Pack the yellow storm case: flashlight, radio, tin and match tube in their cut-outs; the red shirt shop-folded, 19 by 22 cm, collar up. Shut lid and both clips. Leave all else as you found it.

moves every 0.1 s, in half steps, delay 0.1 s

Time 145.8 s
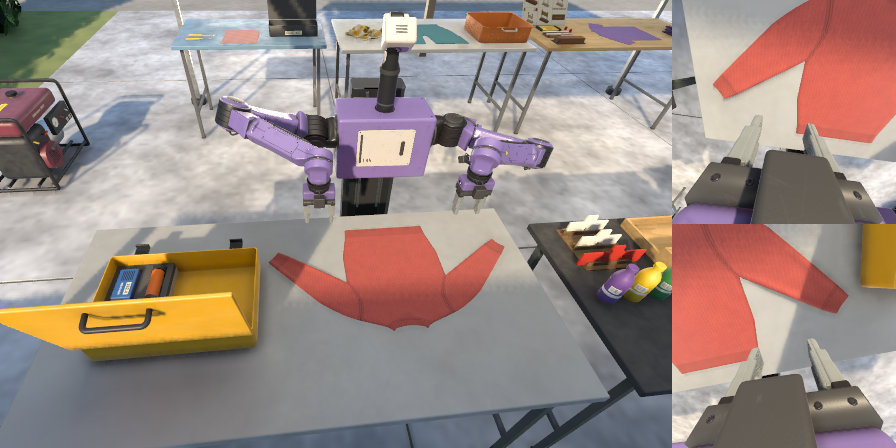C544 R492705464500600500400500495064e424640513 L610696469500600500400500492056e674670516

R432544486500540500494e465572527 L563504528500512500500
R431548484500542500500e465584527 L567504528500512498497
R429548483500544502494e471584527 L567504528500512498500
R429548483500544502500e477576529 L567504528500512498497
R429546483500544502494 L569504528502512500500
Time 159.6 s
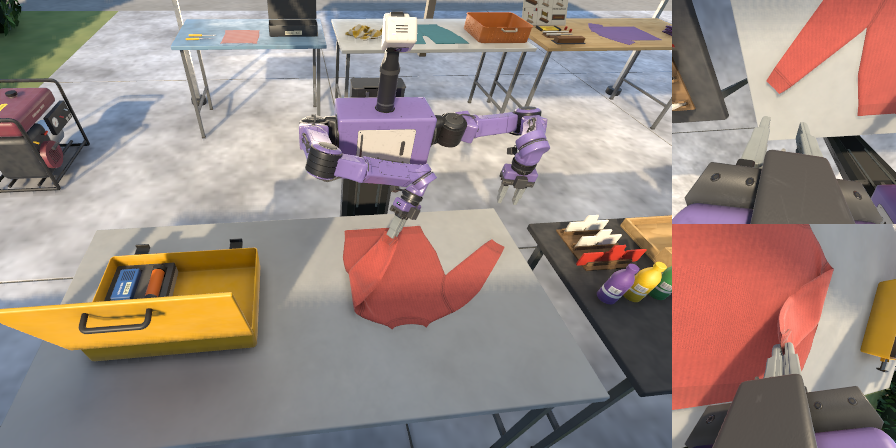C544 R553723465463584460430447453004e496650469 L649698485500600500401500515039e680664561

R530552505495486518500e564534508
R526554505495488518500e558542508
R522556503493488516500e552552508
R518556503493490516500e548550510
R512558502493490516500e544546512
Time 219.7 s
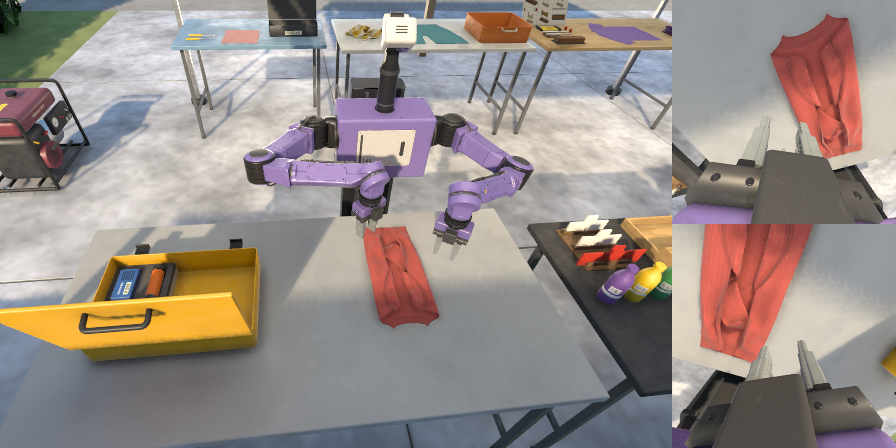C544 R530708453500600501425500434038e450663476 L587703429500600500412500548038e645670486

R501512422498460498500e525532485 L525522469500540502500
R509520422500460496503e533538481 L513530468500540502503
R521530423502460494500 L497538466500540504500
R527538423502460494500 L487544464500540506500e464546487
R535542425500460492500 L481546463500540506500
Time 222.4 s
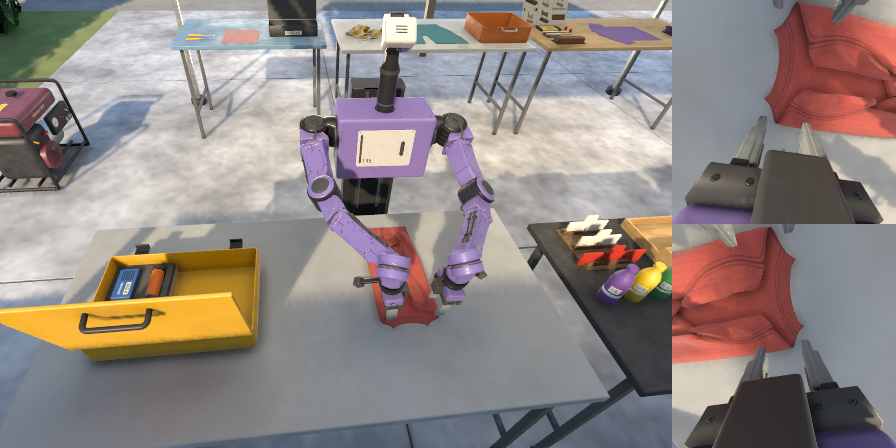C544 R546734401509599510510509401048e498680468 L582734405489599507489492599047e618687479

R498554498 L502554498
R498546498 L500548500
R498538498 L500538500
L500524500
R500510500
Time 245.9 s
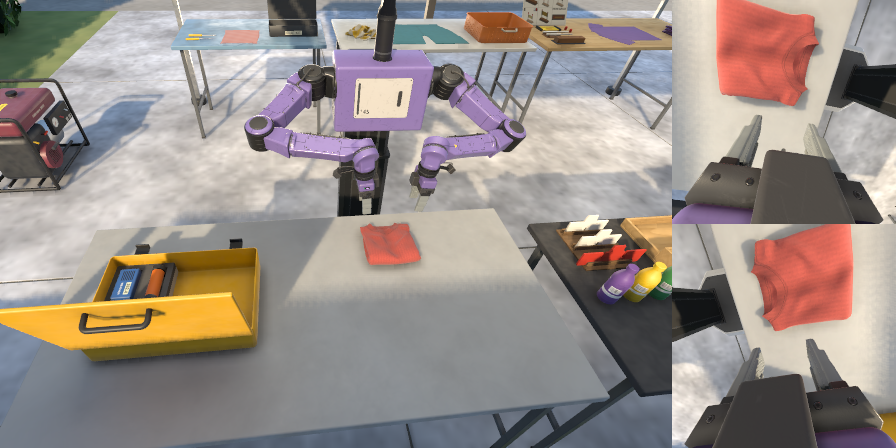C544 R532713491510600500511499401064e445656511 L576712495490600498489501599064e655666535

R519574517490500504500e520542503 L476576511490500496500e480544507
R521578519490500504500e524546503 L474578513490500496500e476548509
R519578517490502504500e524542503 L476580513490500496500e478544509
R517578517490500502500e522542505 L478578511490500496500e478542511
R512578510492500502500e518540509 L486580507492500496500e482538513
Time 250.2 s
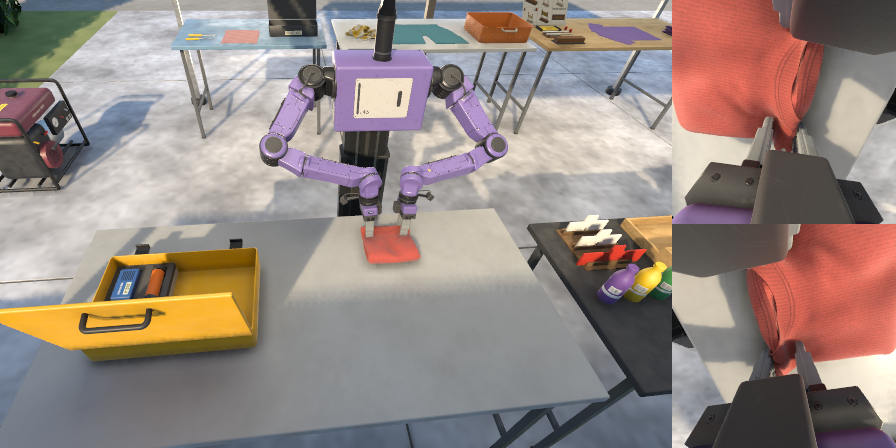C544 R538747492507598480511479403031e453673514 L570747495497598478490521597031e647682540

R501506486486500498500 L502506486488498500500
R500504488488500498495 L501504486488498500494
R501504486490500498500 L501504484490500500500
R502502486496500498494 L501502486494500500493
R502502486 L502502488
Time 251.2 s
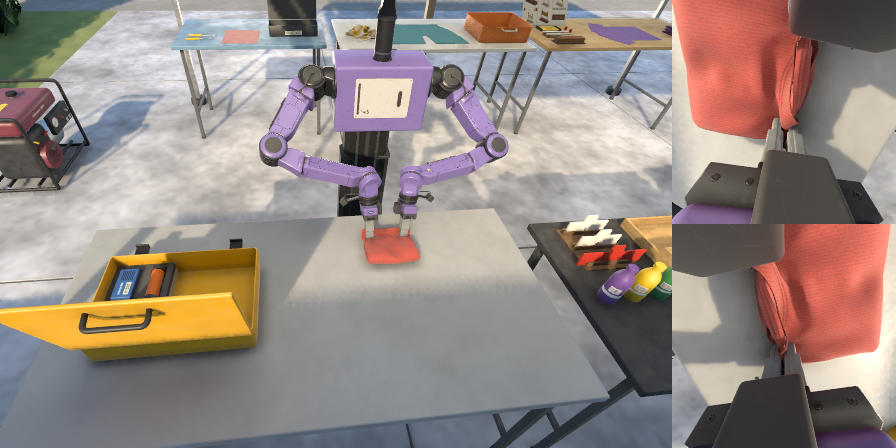C544 R538746488509595471510470405008e453673514 L570747491497595470490530595009e648682540

L502506496
hold
hold
L500508498
hold
hold
hold
hold
L502508498
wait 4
R498508498
hold
hold
hold
R498506500
hold
R498508498
hold
hold
R498506500
hold
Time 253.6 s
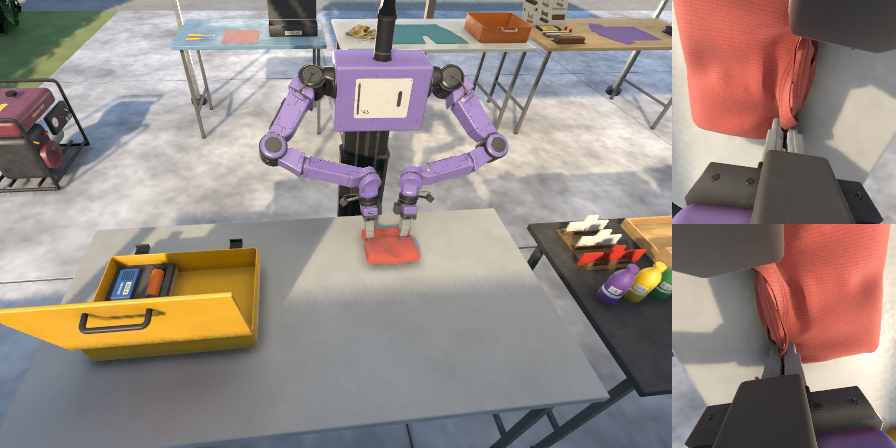C544 R539746488510595471510470405008e453673514 L570747491497595469490530595009e648682540

R498508498
hold
hold
R498506500
hold
R498508498
hold
hold
R498506500
hold
R498508498
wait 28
R498498496502500502500 L502500494504500500500
R498486494504500502500 L502488492
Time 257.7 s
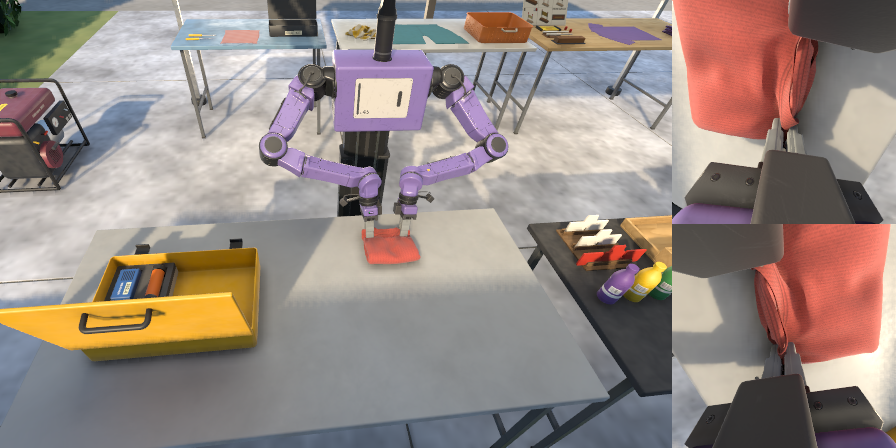C544 R539746488510595471510470405008e453673514 L570747491497595469490530595009e648682540

R500472488506500502500 L502474488506500500500
R501462484506500502500 L502460486
R501454482506500502500 L503452484506500500500
R501452482506500500500e500478490 L503452484506500500500e499482486
R501452480506500500500e500480492 L503452480508500500500e497484484
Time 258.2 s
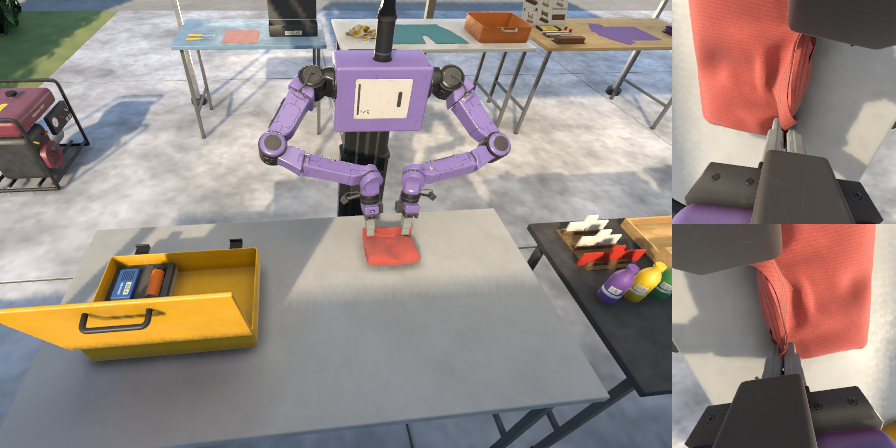C544 R539742486508596474510473404008e453669512 L570742489497596472490527596008e648679538

R503454478508500500500e502480490 L503454478508500500500e495484484
R503456474508500502500e506480488 L503456474508500500500
R503458472510500502500 L503458472510500500500
R503460470510500502500 L503458470510500500500
R503462470510500500500 L503460470510500500500
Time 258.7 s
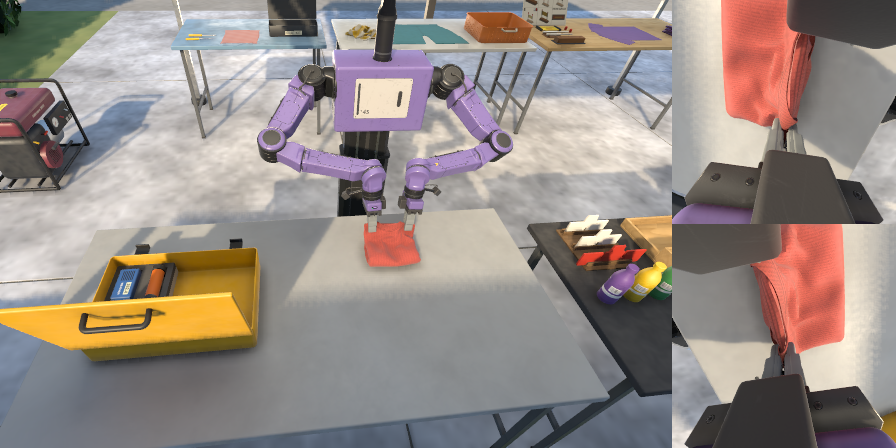C544 R539731481508598479511479403008e454665510 L571732484497598478490521597008e648675534

R501462468508500500500 L503460468508500500500
R501464468508500500500 L503462466508500500500
R501466470508500500500 L505468470508500500500e491488484
R503474476 L503474476
R503482484 L502484486
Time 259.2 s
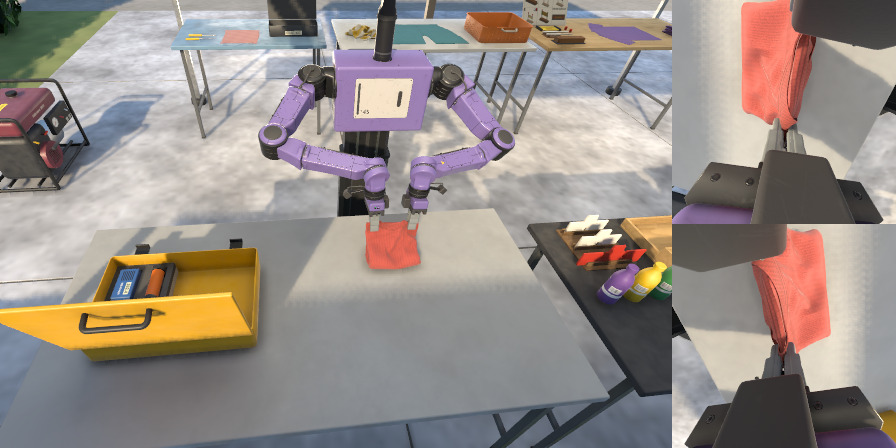C544 R539723474507599486511485402008e456660507 L572723477496599485490515598008e646671529

hold
hold
L500500500
hold
hold
hold
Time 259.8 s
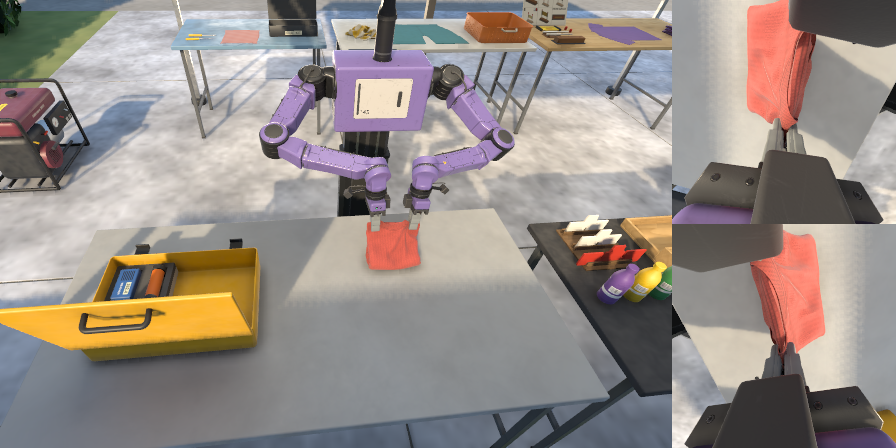C544 R540721472507599487511486402008e457659506 L572721475496599486490514599008e645670528

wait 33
R500490492504500502500 L502490490504500502500
R501478482506500502500 L503478480506500502500
R503464468510500502500e516486491 L503464468510500502500
R503454462510500500500 L503454464510500500500
R505446464512500500500 L503444464512500500500e481470473
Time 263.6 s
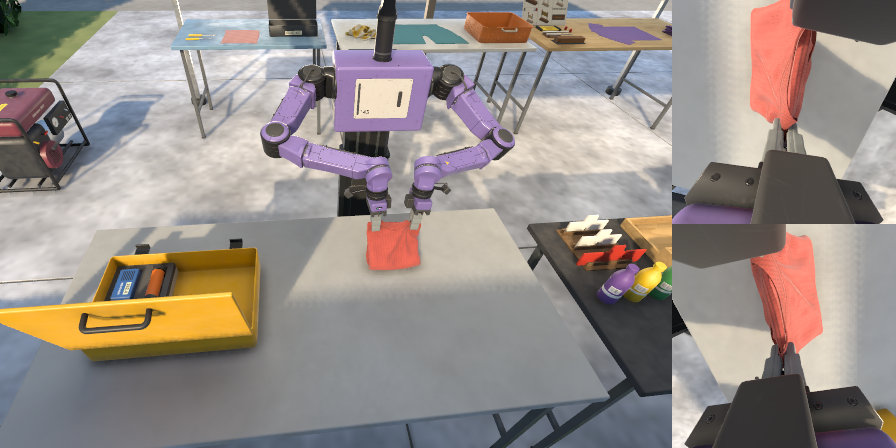C544 R540719470506599489511488401008e458657505 L572719473495599488489511599008e644668527

R503438468512500500500 L503438468510500500500e483468475
R503434476510500500500 L503434476510500500500e485466477
R503430484508500502500 L503432484508500500500e489462480
R500430494508500502500 L502430492508500500500e493460482
R500428500 L500428498506500500500e499458486
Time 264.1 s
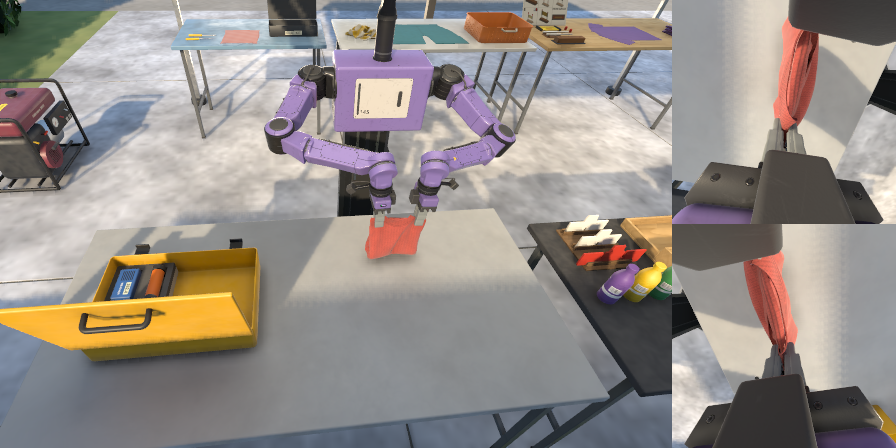C544 R541707463506600497511496401008e462651502 L573707467495600496490504599008e640661521

R498430506504500500500 L500428506e500458488
R498430512504500500500 L500430512504500500500e504458492
R497432518 L499432518e506460494
R497432522 L497432522
R497434526 L497434526
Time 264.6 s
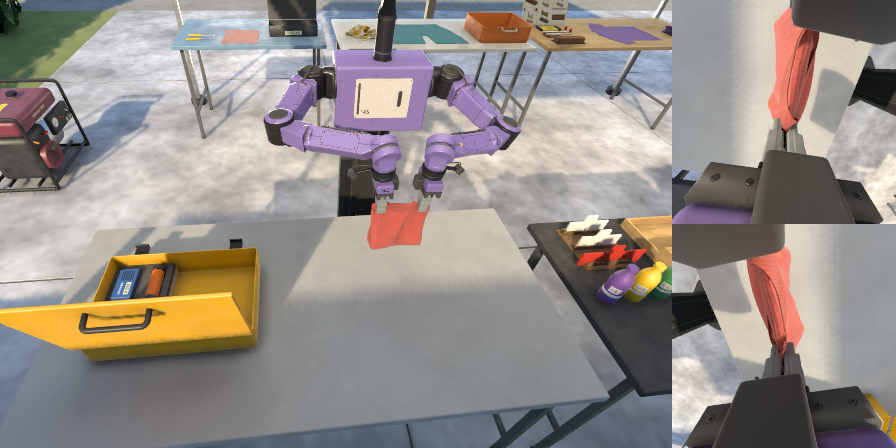C544 R540691464505600501511500401008e463643501 L573691467495600500489500599008e640653519

R497434528 L497434528
R497434530e492464504 L499436532
R497436532 L497436532
R497444530 L497444530e508466502
R497456524 L497456524
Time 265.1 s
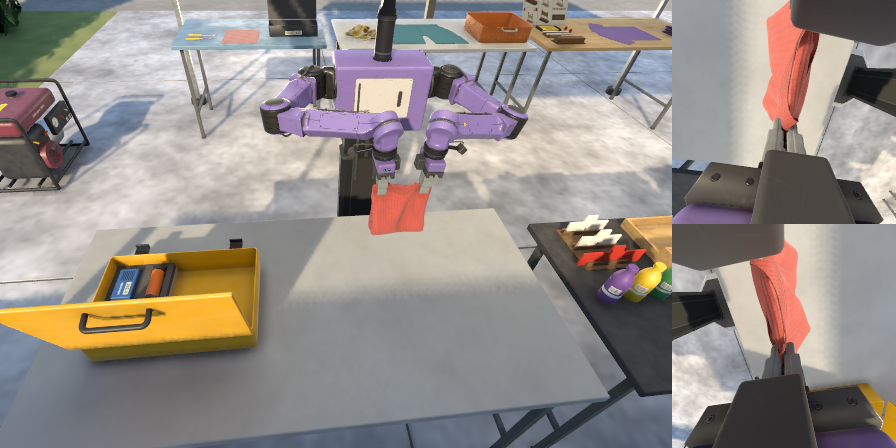C544 R540677470505600501511500401008e461634502 L572677473495600500489500599008e643643519

R497474516 L499472516
hold
R500496502
hold
hold
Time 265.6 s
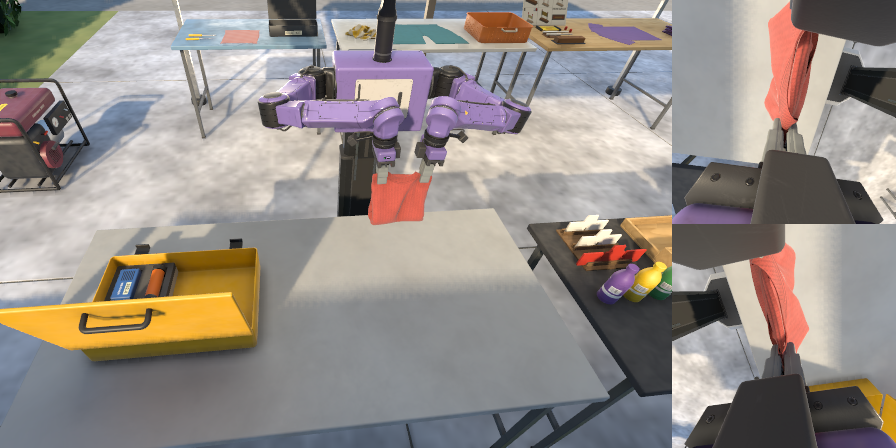C544 R540671473505600501511501401008e460631503 L572671477495600500489499599008e644639519

hold
hold
hold
hold
hold
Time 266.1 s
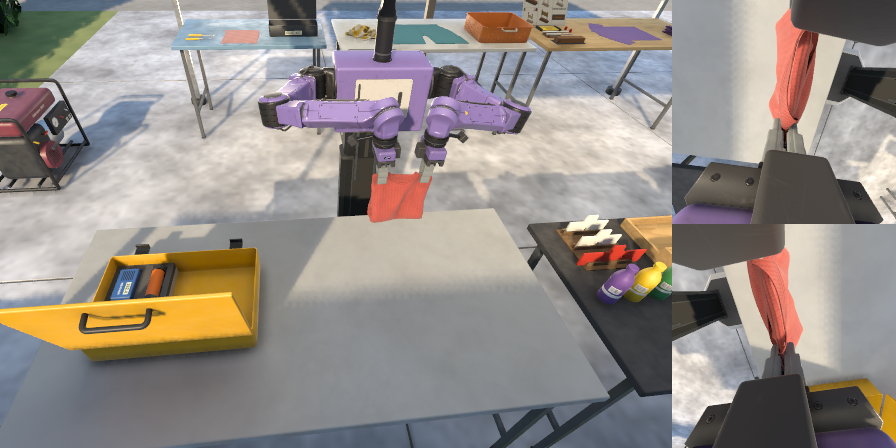C544 R540671473505600501511501401008e460631503 L572671477495600500489499599008e644639519

hold
hold
hold
hold
hold
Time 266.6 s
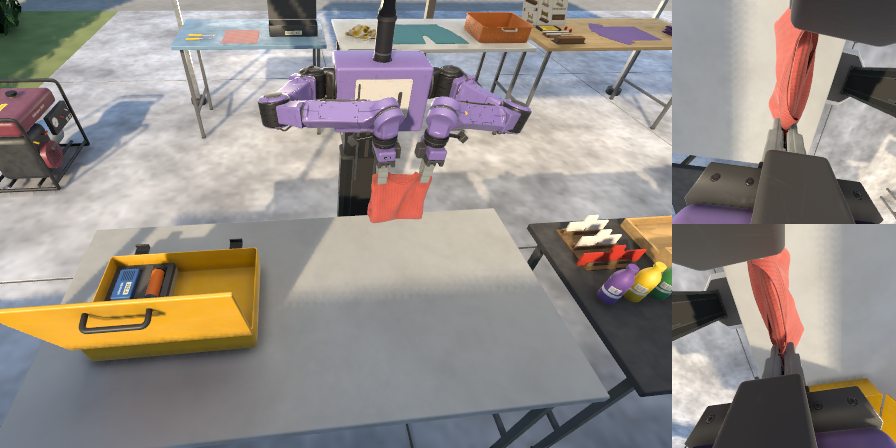C544 R540671473505600501511501401008e460631503 L572671476495600500489499599008e644639519

hold
hold
hold
hold
hold
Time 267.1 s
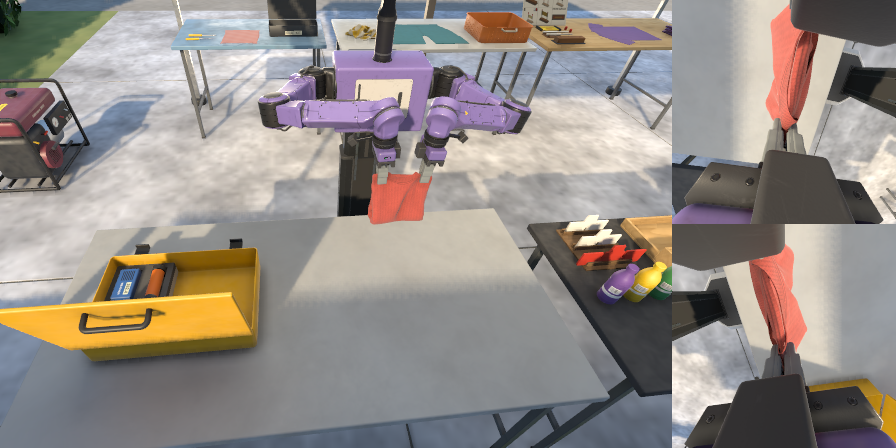C544 R540671473505600501511501401008e460631503 L572671476495600500489499599008e644639519

hold
hold
hold
hold
hold
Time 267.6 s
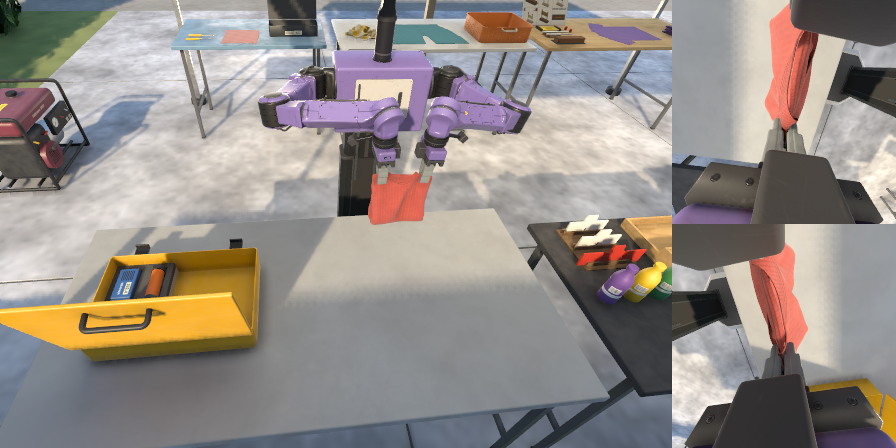C544 R540671473505600501511501401008e460631503 L572671476495600500489499599008e644639519

hold
hold
hold
hold
hold
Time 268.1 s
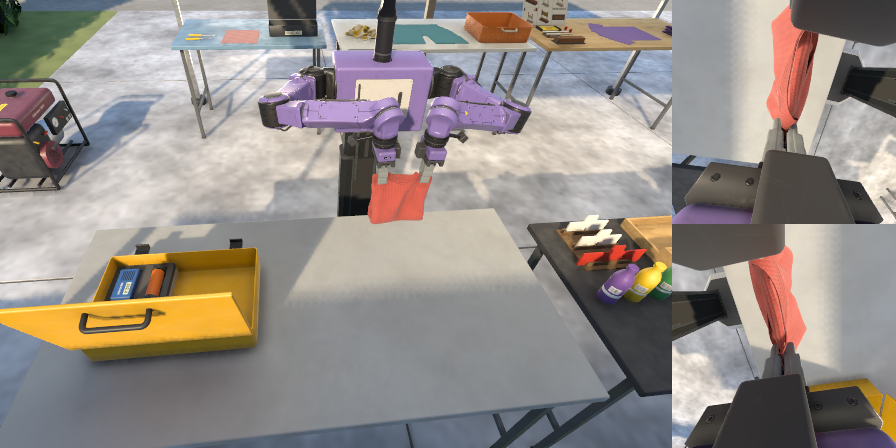C544 R540671473505600501511501401008e460631503 L572671476495600500489499599008e644639519

hold
hold
hold
hold
hold
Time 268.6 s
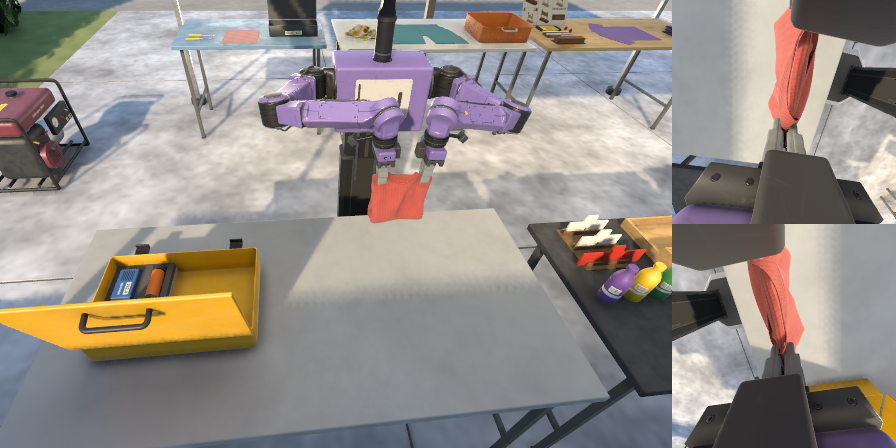C544 R540671473505600501511501401008e460631503 L572671476495600500489499599008e644639519

hold
hold
hold
hold
hold
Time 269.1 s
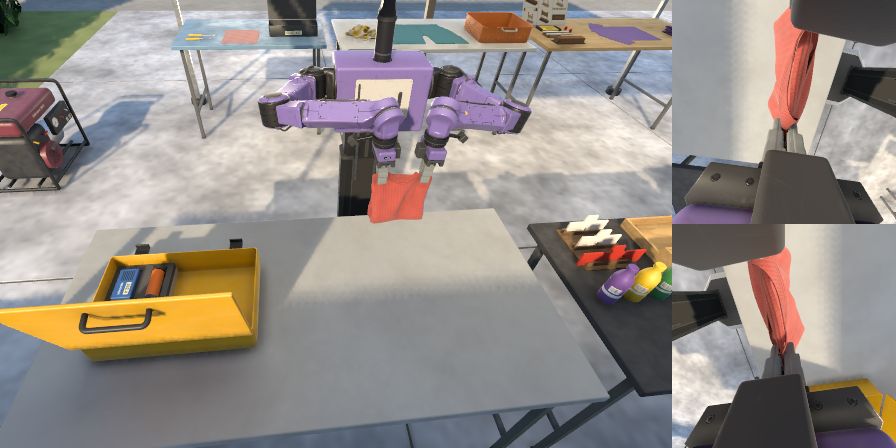C544 R540671473505600501511501401008e460631503 L572671476495600500489499599008e644639519

hold
hold
hold
hold
hold
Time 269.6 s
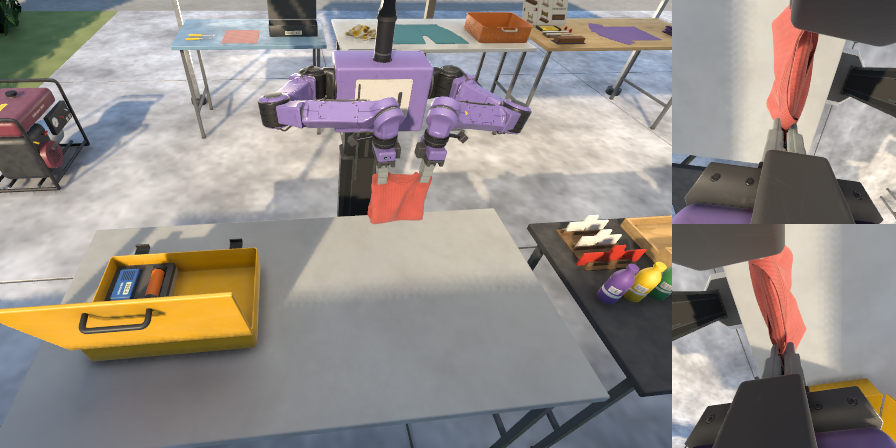C544 R540671473505600501511501401008e460631503 L572671476495600500489499599008e644639519

hold
hold
hold
hold
hold
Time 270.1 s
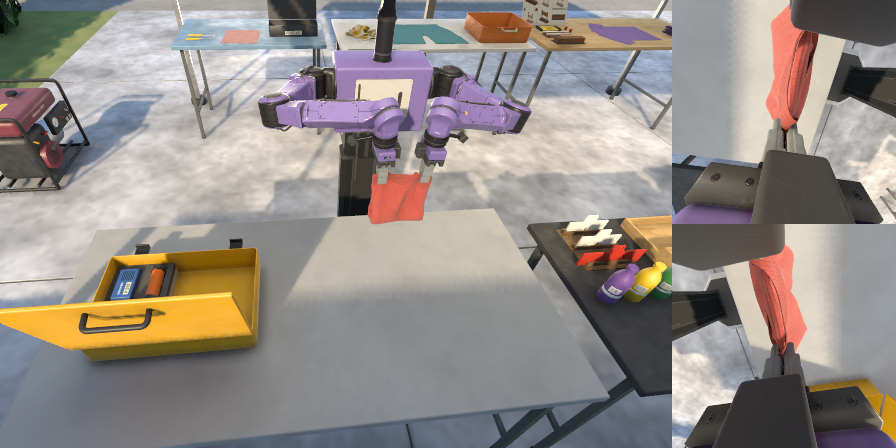C544 R540671473505600501511501401008e460631503 L572671476495600500489499599008e644639519

hold
hold
hold
hold
hold
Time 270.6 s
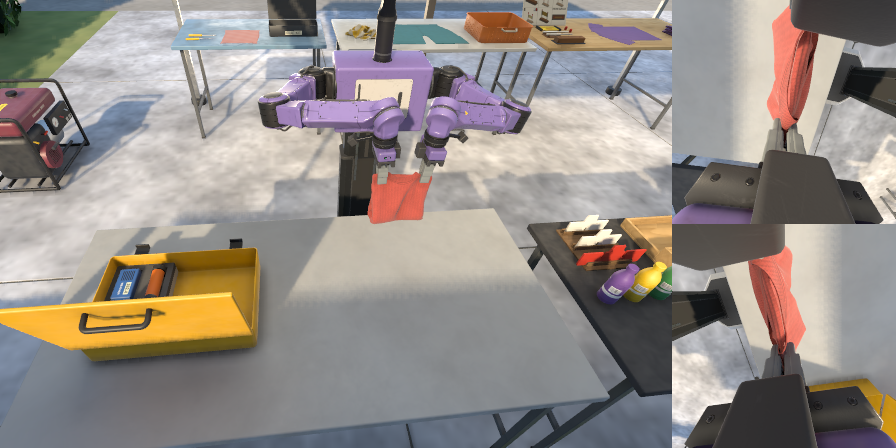C544 R540671473505600501511501401008e460631503 L572671476495600500489499599008e644639519

hold
hold
B500500498
B500500492
B500500484
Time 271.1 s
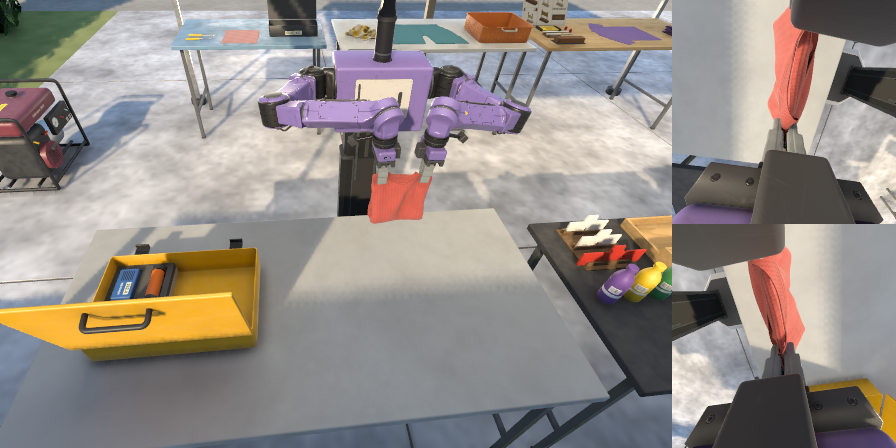C544 R540671473505600501511501401008e460631503 L572671476495600500489499599008e644639519

L498500500 B500500474
R496500500 L496500500 B500500466
B500500458
R496500500 B500500452
L498498500 B500500445
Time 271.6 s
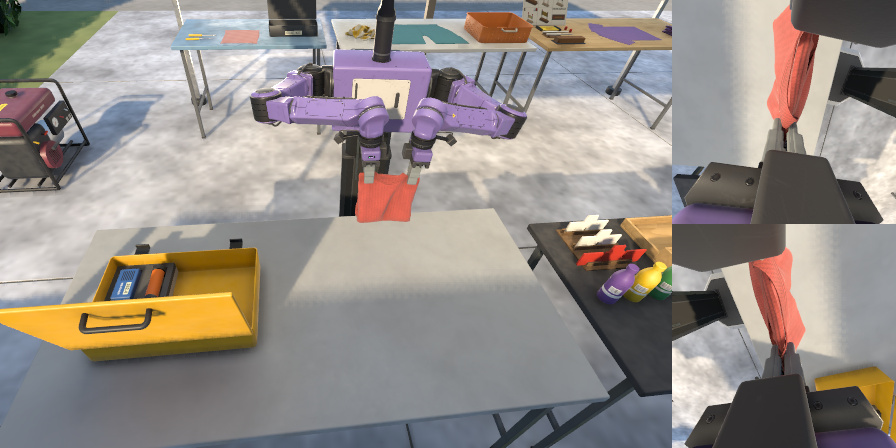C544 R528671474505600501501501400008e451631511 L560672474495600501499499600008e636639510

R498498502 B500500439
L498498502500502500500 B500500433
R496498502500502500500 L498500502 B500500427
B500500423
R498500502 B500500419
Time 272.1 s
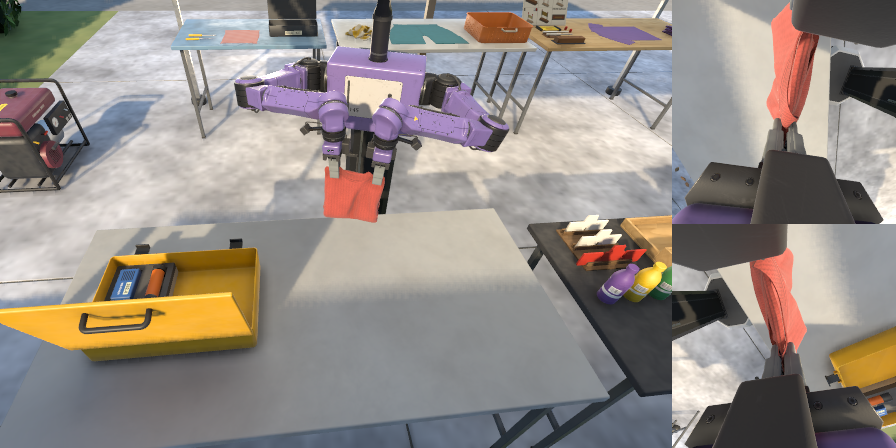C544 R505671479505600500482501402008e435631534 L536671473495600502519499598008e614639491

B500500417
B500500414
L500498502 B500500413
B500500412
B500500412
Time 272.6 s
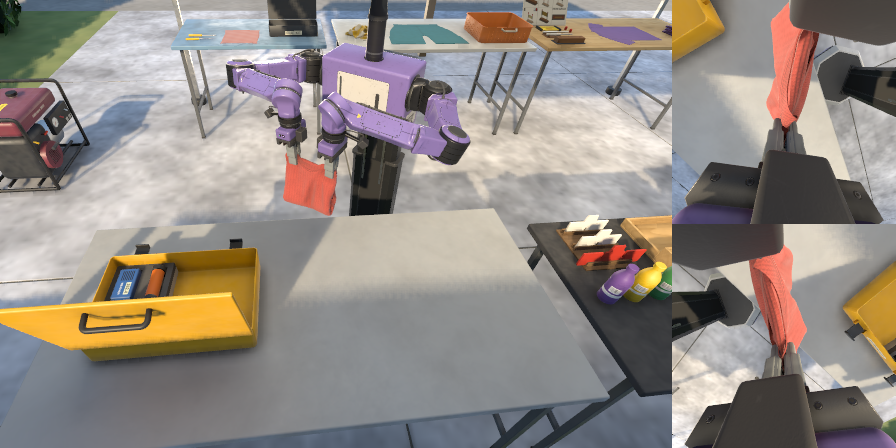C544 R469671498505600498450501413008e422631569 L498672482496600504550499587008e581639475

B500500413
B500500415
B500500419
B500500422
B500500427
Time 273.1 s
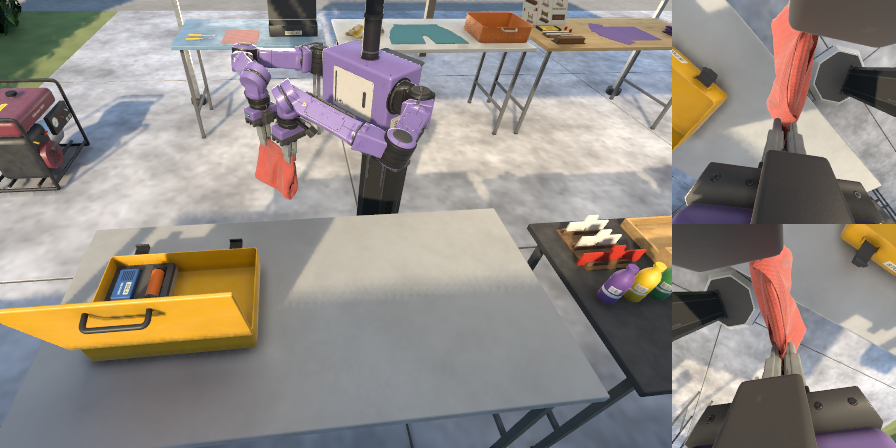C544 R444671525504600497426501433008e420631607 L466672501497600505574499567008e543639469

B500500431
B500500437
L502500498 B500500443
B500500451
B500500458
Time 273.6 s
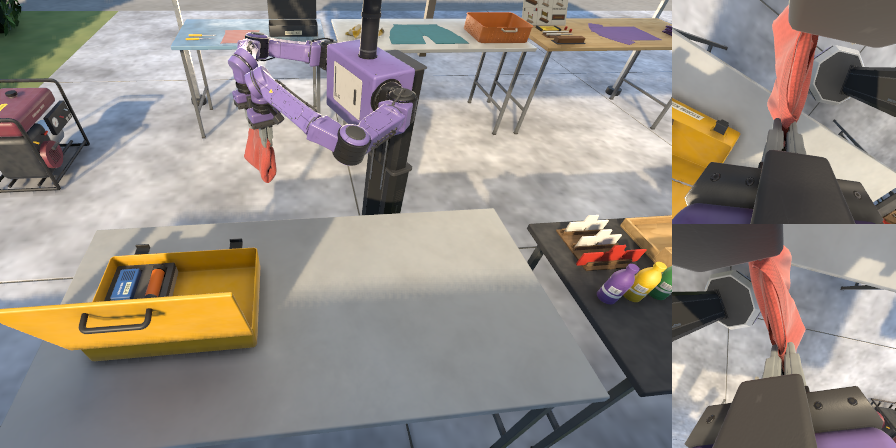C544 R430671551503600496412501452008e427631636 L446671522498600505588499548008e513639473

R502500498 B500500465
B500500473
L502498498 B500500482
R502498498 B500500490
R502498496 L502498496 B502500497
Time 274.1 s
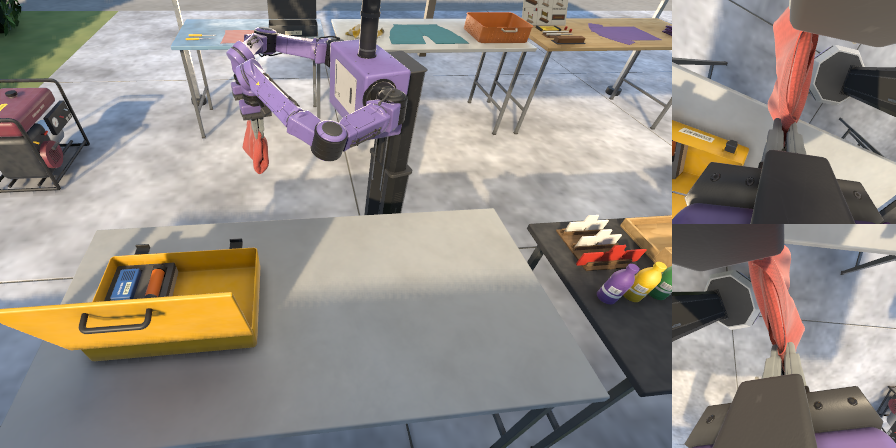C544 R426671564503600495407501463008e433631649 L438672534499600505593499537008e499639477

B507500500
B514500501
B522500501
B529500501
B537500500
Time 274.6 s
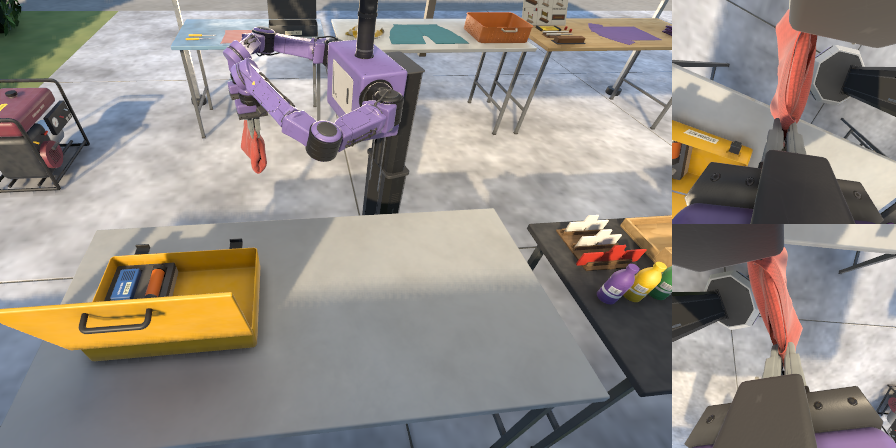C544 R422671563502600495407500463008e428631647 L434671532498600505593500536008e494639475

B543500500
B550500500
B555500500
B560500500
R496502500 B565500501
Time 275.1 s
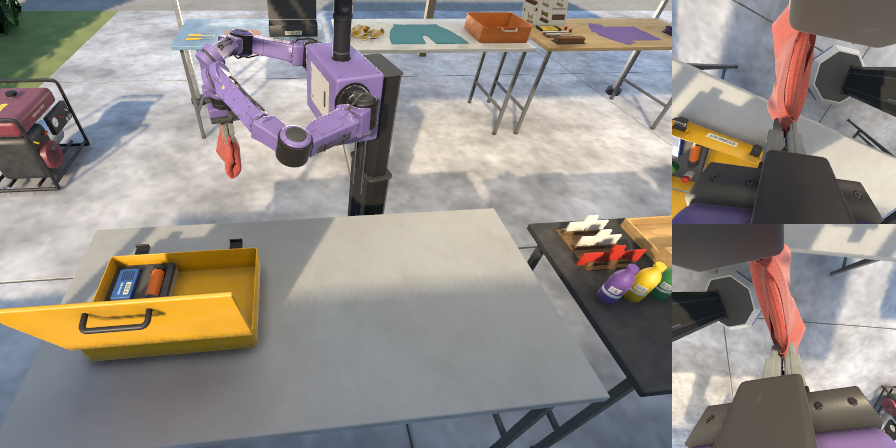C544 R400671554502600495407501463008e407631639 L412671524499600505593499537008e472639467

B569500501
B572500500
B573500500
B575500500
B575500501
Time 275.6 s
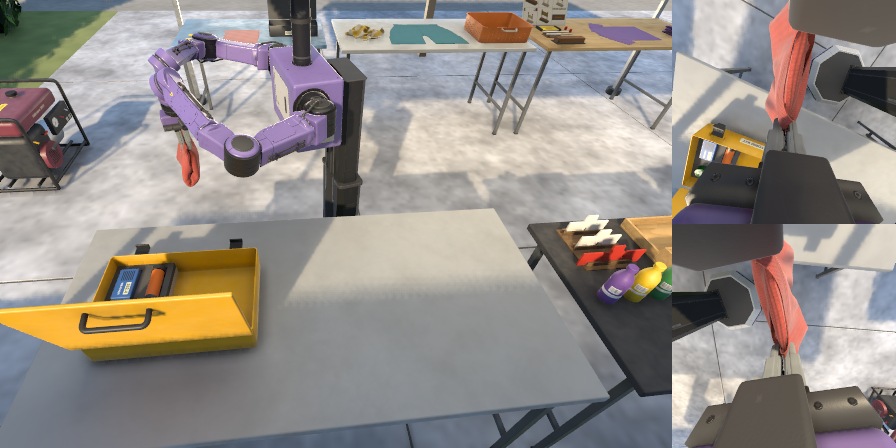C544 R366671542503600495407501463008e373631627 L378671511499600505593499537008e439639454

B575500500
B574500500
B572500500
B569500501
B566500501
